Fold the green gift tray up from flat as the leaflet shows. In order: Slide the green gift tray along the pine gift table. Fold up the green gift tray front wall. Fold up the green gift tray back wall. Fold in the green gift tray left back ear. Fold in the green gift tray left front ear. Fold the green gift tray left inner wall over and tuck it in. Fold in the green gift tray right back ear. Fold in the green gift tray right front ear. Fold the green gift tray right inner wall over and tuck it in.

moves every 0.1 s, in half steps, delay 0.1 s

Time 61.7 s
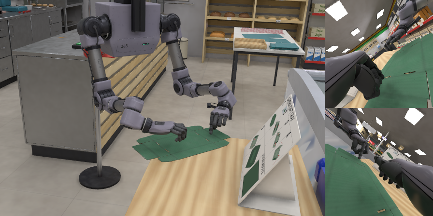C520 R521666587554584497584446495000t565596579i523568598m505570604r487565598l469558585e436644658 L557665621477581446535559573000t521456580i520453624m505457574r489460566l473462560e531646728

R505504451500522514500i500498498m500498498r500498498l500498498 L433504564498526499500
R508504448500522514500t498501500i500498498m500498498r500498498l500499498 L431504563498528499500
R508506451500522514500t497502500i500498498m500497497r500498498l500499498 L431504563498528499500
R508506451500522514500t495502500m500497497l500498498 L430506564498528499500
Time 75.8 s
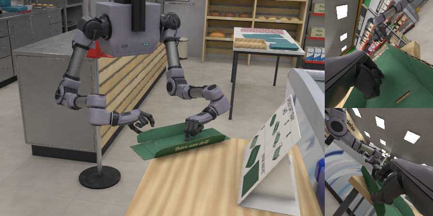C520 R488658607567573514571432516042t515518625i523575626m505575625r489540566l473538559e390642657 L534669608472587460581544539000t521456580i521450625m505457574r489460566l473462560e523638699

R522490455500490504500
R530490465499490502500
R538494477499488502500
R544498488500484500500
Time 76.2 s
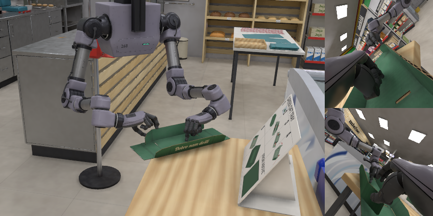C520 R494657599564574520571433522042t515518625i523575626m505575625r489540566l473538559e403643648 L534669608472587460581544539000t521456580i521450625m505457574r489460566l473462560e523638699

R545502500500482500500t500501499
R545504512500482500500
R540506523499482502500
R533508531499484502500
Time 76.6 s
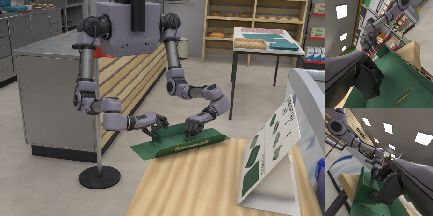C520 R504657601561574528567433532042t515518624i523575626m505575625r489540566l473538559e417643645 L534669608472587460581544539000t521456580i521450625m505457574r489460566l473462560e523638699

R518508531500488500500
hold
R488500492502504501500
R472496473502512501500
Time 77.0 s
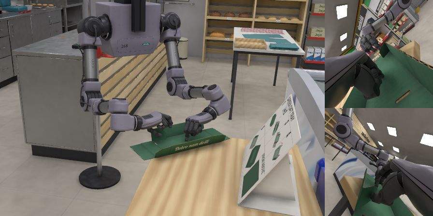C520 R506658604559574531566433535041t515519624i523575626m505575625r489540566l473538559e420643646 L534669608472587460581544539000t521456580i521450626m505457574r489460566l473462560e523638699

R459494471500516500500
R456492476500518500500
R459486476500516500500
R472478463500512500500
